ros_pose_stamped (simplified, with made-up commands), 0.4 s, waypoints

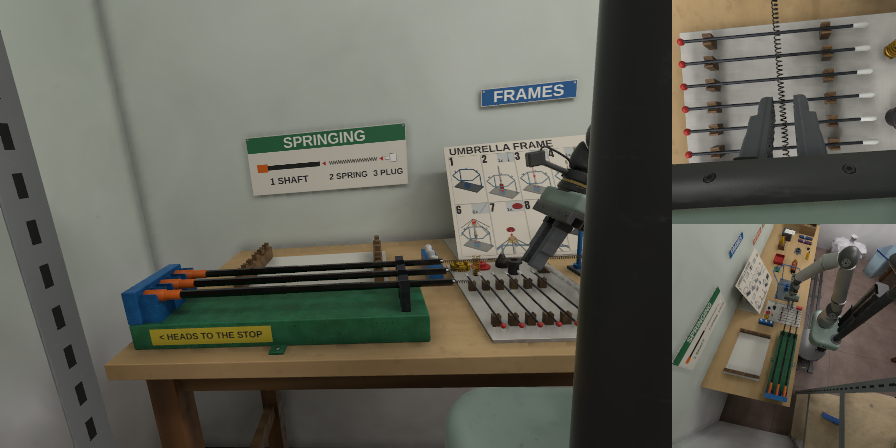R 366 25 72, -1 50 -86, 100 3 0, 15. Camera -229 264 289, 96 15 -22, 13 -99 -9
pose: {position: {x: 0.3659, y: 0.0248, z: 0.0721}, orientation: {x: -0.671, y: -0.694, z: -0.183, w: 0.187}}
gripper: {position: 0.0153}

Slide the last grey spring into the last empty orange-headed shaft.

pose: {position: {x: 0.3661, y: 0.0112, z: 0.0717}, orientation: {x: -0.673, y: -0.697, z: -0.176, w: 0.177}}
